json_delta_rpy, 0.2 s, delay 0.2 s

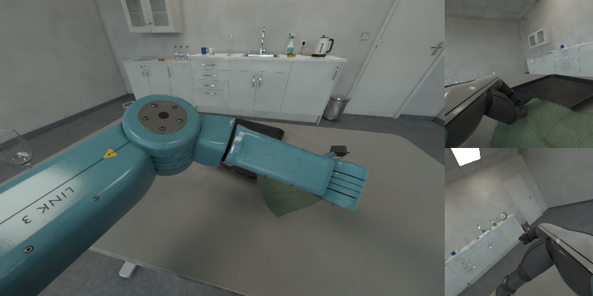R 627 -281 356, 74 62 -26, 64 -77 0, 96, tips 15 -12 123, 21 106 124, 4 106 125. L 653 -24 59, 62 9 -78, -32 -88 -35, 0, tips 16 -41 123, 17 -55 125, 6 -45 63. Camera 287 19 356, 79 18 -59, 22 -97 0

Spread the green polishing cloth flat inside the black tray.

{"left": {"position": {"x": 12.8, "y": 32.1, "z": -0.8}, "rotation": {"roll": 0.3, "pitch": 0.6, "yaw": -2.4}}}
